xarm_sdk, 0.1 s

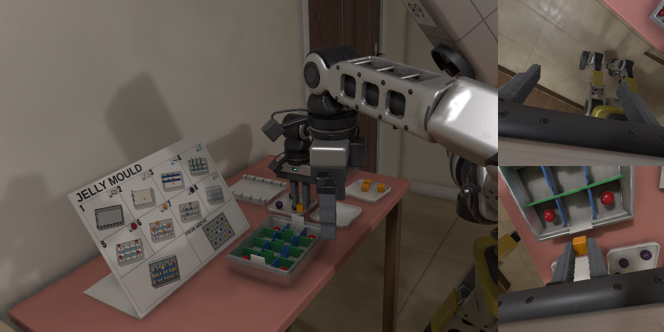R 428 -153 94, 0 -1 -100, 95 -30 0, 19. L 288 282 315, 0 0 -100, 0 -100 0, 110. Base. Camera 211 890 647, 29 -88 -38, -96 -28 -8
right.set_servo_cartesian([428.2, -153.0, 93.9, -179.9, 0.7, 72.3])
right.set_gripper_position(144)
left.set_servo_cartesian([288.5, 281.9, 315.3, -180.0, 0.0, -0.1])
left.set_gripper_position(850)
base.move(0.0, 0.0, 0.0)

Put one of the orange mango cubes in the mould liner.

right.set_servo_cartesian([441.2, -123.1, 92.9, -180.1, 0.4, 73.8])
right.set_gripper_position(126)
left.set_servo_cartesian([288.3, 281.7, 315.3, -180.0, 0.0, -0.1])
base.move(0.2, 0.1, 0.0)
